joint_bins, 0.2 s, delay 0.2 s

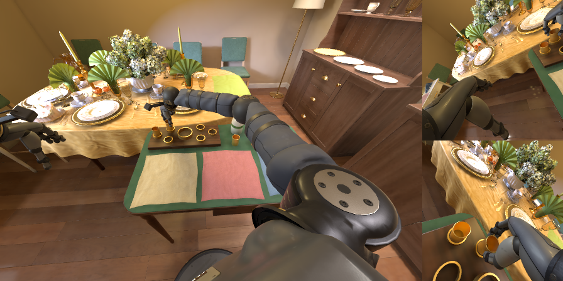R joints 81 33 -86 61 -119 56 -140, 742 -245 883, 0 0 -100, 100 -6 0, 30, tips 16 22 124, 24 68 126, 6 68 125, -10 43 55, -22 42 51. L joints -55 147 51 90 96 -43 41, 641 160 1023, 0 0 -100, -97 26 0, 96, tips 15 12 123, 21 -106 124, 4 -106 125, -13 -107 122, -28 -104 102. Torso joints 642. Base. Head -38 45. Camera 115 -50 1356, 56 -43 -71, -61 -79 0

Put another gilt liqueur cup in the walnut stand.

127 127 128 127 127 126 128 42 128 128 128 128 128 128 128 128 128 128 128 128 128 128 128 128 128 128 128 128 128 128 255 128 128 128 128 128 128 128 128 128 128 128 128 128 128 128 128 128 128 128 128 128
